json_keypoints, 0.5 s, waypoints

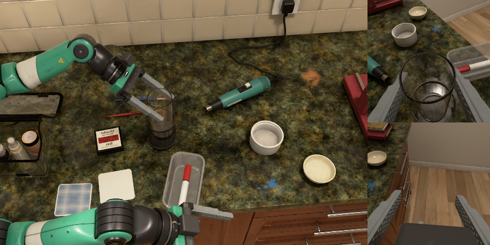R 535 -200 1111, 84 0 -54, 0 -100 0, 80. L 426 170 1065, 75 -35 -57, -43 -90 0, 63. Base. Camera 422 -465 1896, 5 57 -82, 100 -9 0
{"right": {"points": [433.5, -199.6, 1175.4, 534.7, -149.7, 1110.9, 534.7, -249.7, 1110.9]}, "left": {"points": [336.3, 211.8, 1133.5, 408.1, 132.3, 1065.2, 443.5, 207.5, 1065.6]}, "base": [0.0, 0.0, 0.000]}

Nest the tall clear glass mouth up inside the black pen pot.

{"right": {"points": [433.7, -199.6, 1175.5, 534.9, -149.6, 1111.0, 534.9, -249.6, 1111.0]}, "left": {"points": [335.4, 212.4, 1100.3, 409.1, 137.8, 1031.5, 440.2, 204.0, 1031.9]}, "base": [-0.1, 0.0, 0.000]}
